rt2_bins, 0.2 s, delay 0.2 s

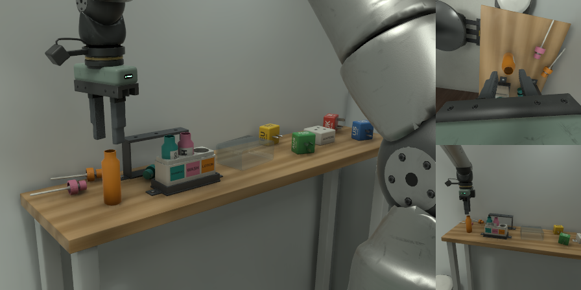R 618 21 130, 0 0 -100, 97 26 0, 39. Camera -118 373 343, 75 -61 -28, -63 -78 1

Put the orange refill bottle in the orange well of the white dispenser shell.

0 128 127 117 128 128 128 165
